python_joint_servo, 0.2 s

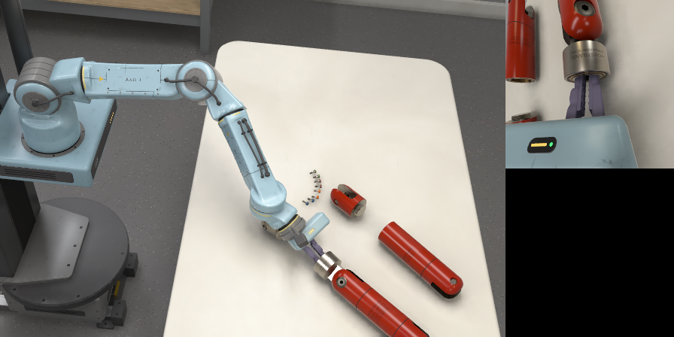R joints -3 77 -49 72 -28 -23 -69, 793 -307 30, 73 -45 -52, -66 -67 -34, 6. Torso joints 444. Base. Camera 626 -1206 1317, -1 67 -74, 99 8 6
arm.servo_j([-0.054, 1.337, -0.859, 1.251, -0.492, -0.401, -1.199])
arm.gripper.move(0.006)
torso.move(0.444)
base.move(0.000, 0.000, 0.000)

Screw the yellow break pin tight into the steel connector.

arm.servo_j([-0.040, 1.306, -0.750, 1.171, -0.790, -0.039, -1.456])
arm.gripper.move(0.008)
